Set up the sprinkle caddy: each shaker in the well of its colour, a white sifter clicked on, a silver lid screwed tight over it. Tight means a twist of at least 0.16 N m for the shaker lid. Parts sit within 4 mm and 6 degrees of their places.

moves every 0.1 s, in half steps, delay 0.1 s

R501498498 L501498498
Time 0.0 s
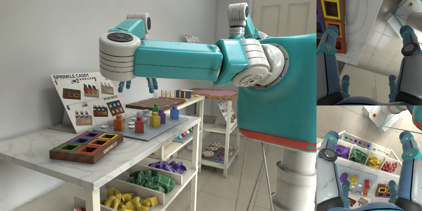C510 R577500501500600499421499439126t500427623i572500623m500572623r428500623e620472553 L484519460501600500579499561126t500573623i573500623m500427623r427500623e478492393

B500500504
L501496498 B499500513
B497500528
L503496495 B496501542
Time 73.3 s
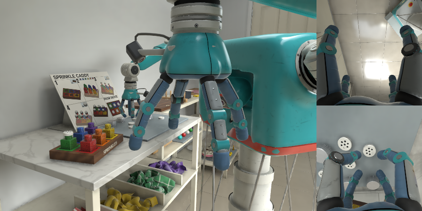C510 R467558536500600500404500473044t500472623i528500623m500529623r472500623e521476574 L511519325500600501474499596126t500573623i573500623m500427623r427500623e570491293

hold
R502496501
R503510499
R504536497
R502550496
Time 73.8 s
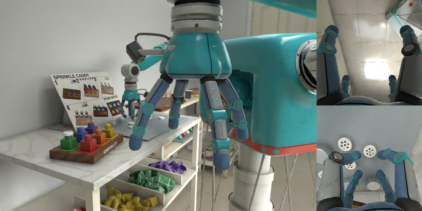C510 R468562536500600500404500473044t500472623i528500623m500529623r472500623e520478574 L511519324500600501474499596126t500573623i573500623m500427623r427500623e570491293

R501548498
R503538499499500502500
R503524499
R502510501
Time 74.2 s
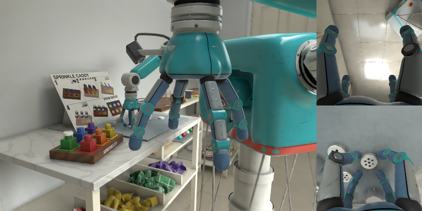C510 R468572536500600500404500473044t500472623i528500623m500529623r472500623e517482574 L511519325500600501474499596126t500573623i573500623m500427623r427500623e570491293

hold
R502500501
hold
Rr499500501
Rt500508500i492500500m500492500r507500500
Rt500502500i498500500m500498500r502500500
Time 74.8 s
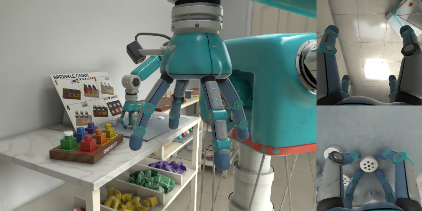C510 R468572536499600500404499473043t500472623i528500623m500528623r472500623e517482574 L511519324500600501474499596126t500573623i573500623m500427623r427500623e570491293

Rt500505498i492500498m500492498r508500498
Rt500508496i488500495m500487495r514500495
Rt500509497
Rt500506498m500491497r510500497
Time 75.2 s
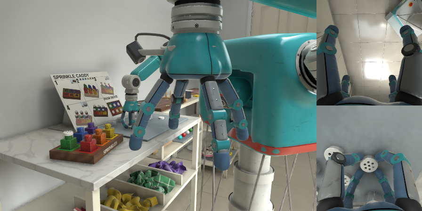C510 R468572536500600500404500473029t500478621i521500621m500521621r478500621e517482574 L511519325500600501474499596126t500573623i573500623m500427623r427500623e570491293

Ri493500498
hold
Rr508500497
Ri492500497
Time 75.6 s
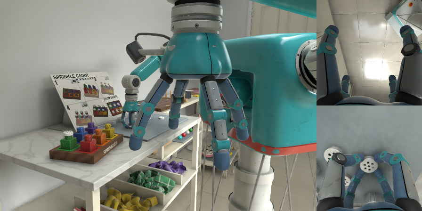C510 R468572536500600500404500473029t500479622i520500622m500521622r478500622e517482574 L511519325500600501474499596126t500573623i573500623m500427623r427500623e570491293

R500494500
R502486501
R500468500
R499450497
R495432484
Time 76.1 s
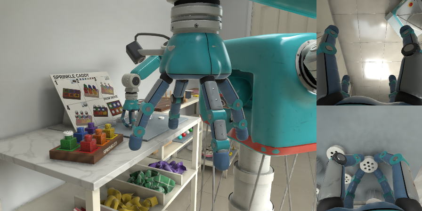C510 R468568536500600500404500473029t500479622i520500622m500521622r478500622e519479574 L511519325500600501474499596126t500573623i573500623m500427623r427500623e570491293

R488416465
R482420437
R474440409e442512469
R468464390
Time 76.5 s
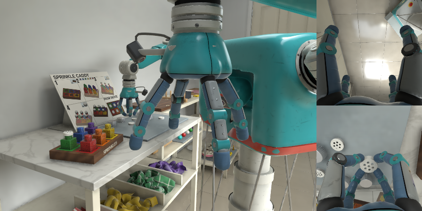C510 R464552525500600499404499473029t500479622i520500622m500521622r478500622e513479571 L511519325500600501474499596126t500573623i573500623m500427623r427500623e570492293

R466482380502500501500
R466494380 L500496500
R466496380
R465496378
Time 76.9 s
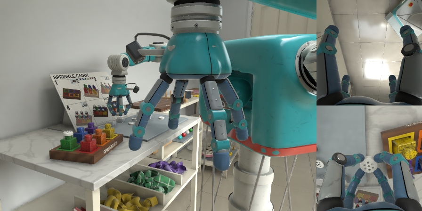C510 R456549499500600500404500473029t500479622i520500622m500521622r478500622e493487556 L511519325500600501474499596126t500573623i573500623m500427623r427500623e570492293

R466496380e429520404
R465496378e435514392 L502496501
R465496378
R469498386
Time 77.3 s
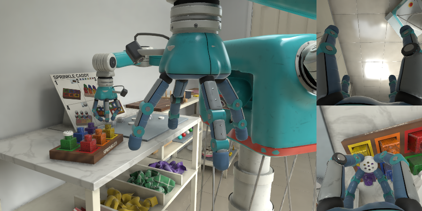C510 R447549473501600500404501473029t500479622i520500622m500521622r478500622e478491533 L511519325500600501474500596126t500573623i573500623m500427623r427500623e570492293

R472496399
R477494417
R484496438
R490496462
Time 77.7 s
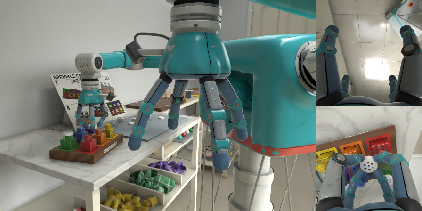C510 R441549452501600500404501473029t500479622i520500622m500521622r478500622e473493515 L511519324500600501474499596126t500573623i573500623m500427623r427500623e570492293

hold
R501496498
hold
hold
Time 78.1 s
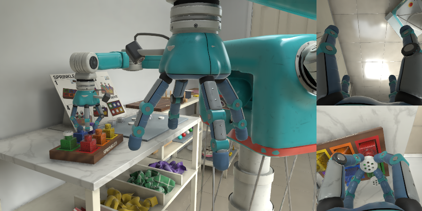C510 R440549449500600500404500473029t500479622i520500622m500521622r478500622e473493513 L511519325500600501474499596126t500573623i573500623m500427623r427500623e570492293

R502506501
R500516500
R500520500
R502518501
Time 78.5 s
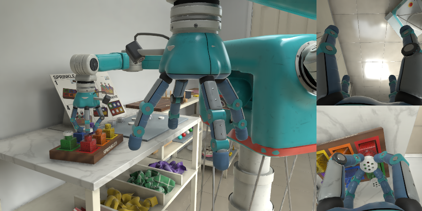C510 R439552449500600500404500473029t500479622i520500622m500521622r478500622e473495513 L510519325500600501474499596126t500573623i573500623m500427623r427500623e570492293

R502516501
R502512501
R502510501
R502512501
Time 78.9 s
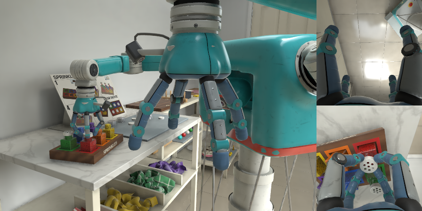C510 R439555449500600500404500473028t500479621i520500621m500520621r478500621e473497513 L511519325500600501474499596126t500573623i573500623m500427623r427500623e570492293

R502510501502500501500
Rm501494498
hold
hold
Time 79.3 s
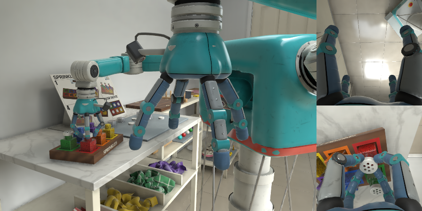C510 R439556449499600500404499473028t500479621i520500621m500520621r478500621e473497512 L511519325500600501474499596126t500573623i573500623m500427623r427500623e570492293

R502500501t500503499i496500499m500497499r504500499
R502492501t500499500i499500500m500499500r501500500
R502490501t500498500i501500500m500501500r499500500
R502486501t500497500i503500500m500502500r498500500
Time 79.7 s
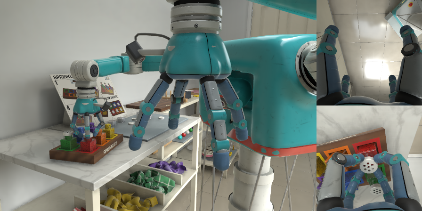C510 R439555449500600500404500473031t500477622i521500622m500521622r477500622e473496512 L510519325500600501474499596126t500573623i573500623m500427623r427500623e570492293

R504468504500498500500m500503500r498500500e501478507
R511452514500496500500
R526458546500494500500t500499500i503500500m500503500r498500500
R542476581500492500500t500498501i504500501m500504501r497500501
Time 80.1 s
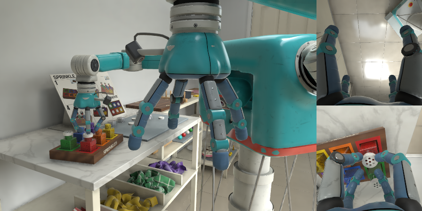C510 R442548453500600500404500471035t500475622i523500622m500524622r475500622e474492518 L511519324500600501474499596126t500573623i573500623m500427623r427500623e570492293

R552488606500492500500t500497501i504500501r497500501 L504496502
R556494613498492499500t500497501i504500501m500503501r497500501
R555496614499492497500
R552496615501492498500e561476606
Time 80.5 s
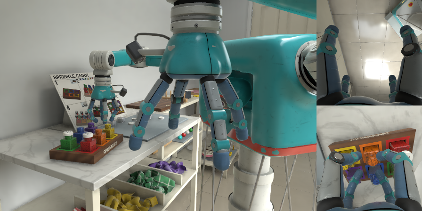C510 R452547473499600500406499465041t500473623i527500622m500527623r473500623e483489543 L511519324500600501474499596126t500573623i573500623m500427623r427500623e570492293

R549496616501494498500m500501500e571470600
R547496617500494500500
R544498618500492500500
R542498617501492498500
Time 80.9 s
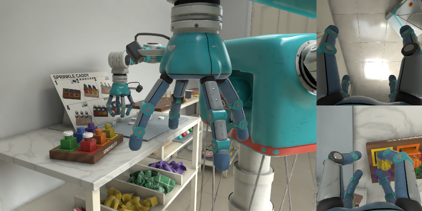C510 R464547502499600500408499460043t500472623i528500623m500528623r472500623e501482563 L511519325500600501474499596126t500573623i573500623m500427623r427500623e570491293

R541496619501492498500
R539496620501492498500
R536502621500492500500
R531510616500494500500
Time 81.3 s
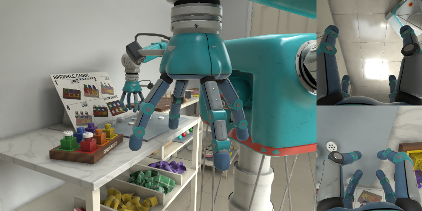C510 R473547525499600500411500455043t500472623i528500623m500528623r472500623e524472574 L511519325500600501474499596126t500573623i573500623m500427623r427500623e570491293

R526524600501494498500
R520536581500492500500
R513542551500492500500
R505540525
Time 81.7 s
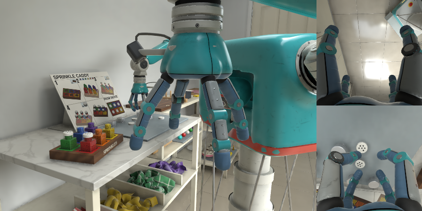C510 R478554545499600500413499450043t500472623i528500623m500528623r472500623e534467576 L511519325500600501474499596126t500573623i573500623m500427623r427500623e570491293

R503524508500498500500
hold
L500496500
hold
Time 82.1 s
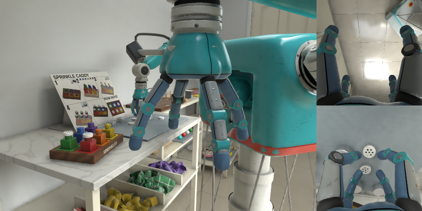C510 R479558547499600500414500449043t500472623i528500623m500528623r472500623e534468576 L511519324500600501474499596126t500573623i573500623m500427623r427500623e570491293

hold
hold
hold
R501496498
hold
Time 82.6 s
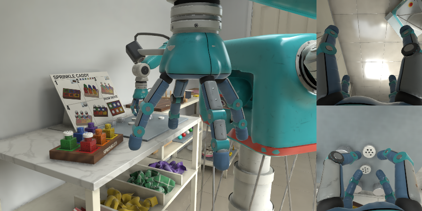C510 R479558546499600500414500449043t500472623i528500623m500528623r472500623e534468576 L511519324500600501474499596126t500573623i573500623m500427623r427500623e570492293

hold
R500498500
hold
R502512501
R502536501
R502550501
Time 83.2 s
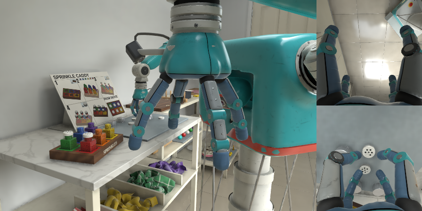C510 R479562546499600500414500449043t500472623i528500623m500528623r472500623e532470576 L511519324500600501474499596126t500573623i573500623m500427623r427500623e570491293

R502550501498500499500
R502538501
R502524501
R502512501
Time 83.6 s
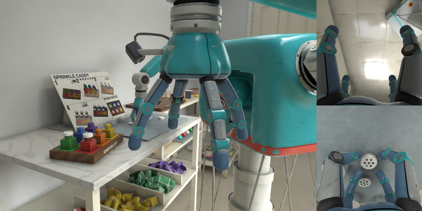C510 R479572547500600500414500449043t500472623i528500623m500528623r472500623e527474576 L511519324500600501474499596126t500573623i573500623m500427623r427500623e570492293

hold
Rr499500501
Rm500501501
Rr498500501
Rt500507501i493500501m500493501r507500501
Rt500501500i499500500m500498500r502500500
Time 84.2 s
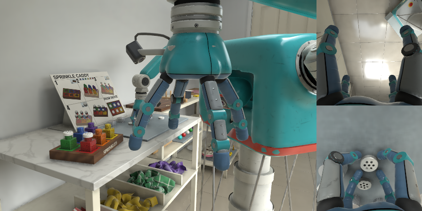C510 R478572547499600500414499449043t500472623i528500623m500528623r472500623e527474576 L511519324500600501474499596126t500573623i573500623m500427623r427500623e570492293

Rt500505499i493500498m500492498r508500498
R503504499t500508497i487500495m500485495r515500495
Rt500509497m500486495
Ri491500497r510500497 L502496501
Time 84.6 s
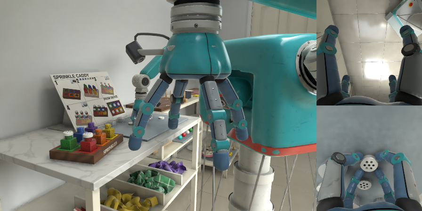C510 R479572547500600500414500449029t500478622i521500621m500520621r479500622e527474576 L511519324500600501474499596126t500573623i573500623m500427623r427500623e570492293

Rm500493497
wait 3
R499496497
R499488497500500500500
R498470499
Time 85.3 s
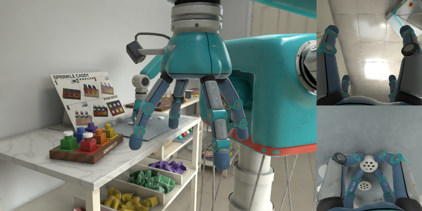C510 R478571546500600500414500449028t500478622i521500621m500520621r479500622e527474576 L511519325500600501474499596126t500573623i573500623m500427623r427500623e570492293

R499450497
R490434488
R478420473
R461420452
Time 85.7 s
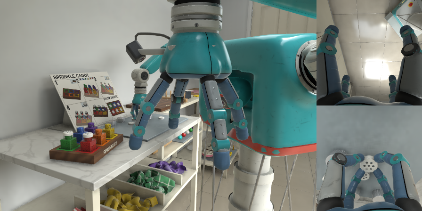C510 R477561545500600500414500449028t500478622i521500621m500520621r479500622e530470576 L511519325500600501474499596126t500573623i573500623m500427623r427500623e570491293

R449438428
R442462411
R438480400e407542467
R441492395502500501500e399542452
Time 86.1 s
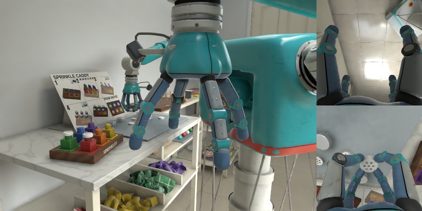C510 R463549525500600499414500449028t500478622i521500621m500520621r479500622e515478572 L511519325500600501474500596126t500573623i573500623m500427623r427500623e570492293

R447496391e403538443
R455498388e409534432
R459496386
R465496382
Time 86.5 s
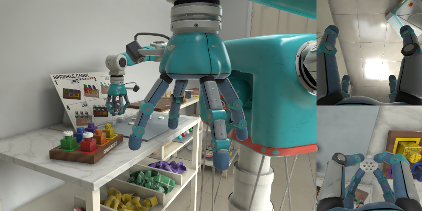C510 R453549504500600500414500449028t500478622i521500621m500520621r479500622e494485558 L511519325500600501474500596126t500573623i573500623m500427623r427500623e570492293

R469496382
R477496388
R486496399
R492496418
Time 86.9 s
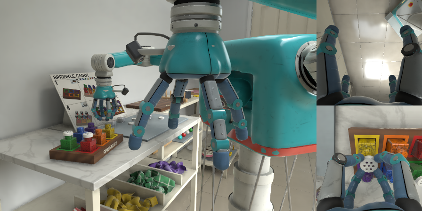C510 R446549477501600500414501449028t500478622i521500621m500520621r479500622e481490539 L511519324500600501474499596126t500573623i573500623m500427623r427500623e570492293

R495496437499500502500
R496496462
R501496485
R501496498
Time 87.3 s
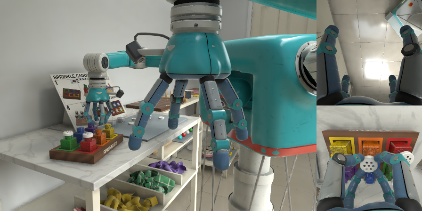C510 R444549467500600500414500449028t500478622i521500621m500520621r479500622e477491531 L511519324500600501474499596126t500573623i573500623m500427623r427500623e570492293

R502496501
hold
hold
hold
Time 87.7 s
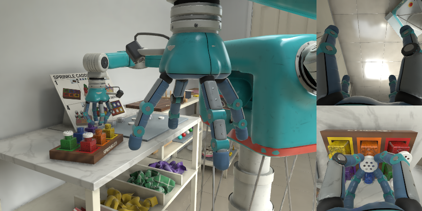C510 R444549467500600500414500449028t500478622i521500621m500520621r479500622e477491531 L511519324500600501474499596126t500573623i573500623m500427623r427500623e570492293

hold
R504496502
Rt500505498m501493498r510500496
hold
hold
